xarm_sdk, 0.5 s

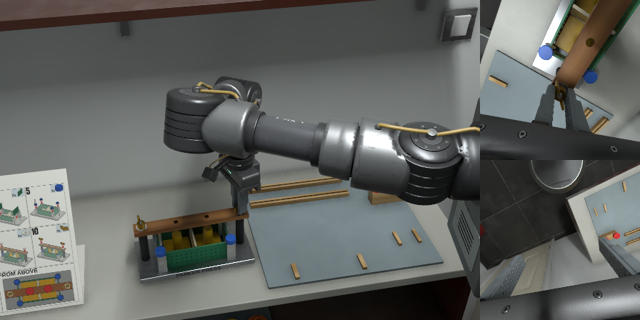R 381 -62 451, 0 0 -100, 0 100 0, 110. L 395 551 131, 0 0 -100, 86 50 0, 16. Base. Camera -712 527 1066, 81 2 -59, 1 -100 -1
right.set_servo_cartesian([381.3, -61.9, 450.6, 180.0, 0.0, -180.0])
right.set_gripper_position(850)
left.set_servo_cartesian([395.3, 550.6, 131.3, -179.8, 0.1, 120.3])
left.set_gripper_position(123)
base.move(0.0, 0.0, 0.0)

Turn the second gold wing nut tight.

right.set_servo_cartesian([381.5, -61.9, 450.4, 180.0, 0.0, -180.0])
left.set_servo_cartesian([395.5, 551.0, 130.9, -180.0, 0.1, 77.4])
left.set_gripper_position(3)
